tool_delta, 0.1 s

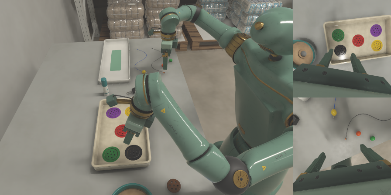R 89 560 852, 0 100 0, 20 0 98, 110. L -62 526 388, -31 95 7, 27 2 96, 55. Camera 656, -1 69 72, 100 2 0

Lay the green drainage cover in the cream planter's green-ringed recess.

R500500500500500500500 L481509483499499500500
